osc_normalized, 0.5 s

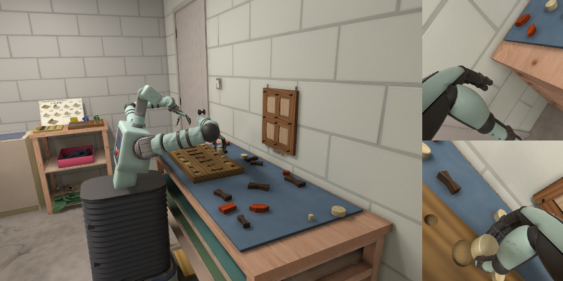R 545 -95 85, 1 0 -100, 100 0 1, 31, tips 13 16 104, 18 60 105, 3 60 105. L 498 460 145, -1 -1 -100, -97 25 0, 81, tips 13 10 103, 18 -89 104, 3 -90 105. Base. Camera -101 -1505 568, 37 89 -27, 92 -40 -3

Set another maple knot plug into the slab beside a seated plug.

[-0.039, 0.075, -0.058, 0.000, 0.000, 0.000, 0.59, -0.002, 0.012, 0.000, -0.001, -0.014, -0.002, 0.004, -0.007, 0.003, 0.000, 0.000, 0.000, 0.000, 0.000, 0.000, -1.00, 0.000, 0.000, 0.000, 0.000, 0.000, 0.000, 0.000, 0.000, 0.000, 0.000, 0.000, 0.000]
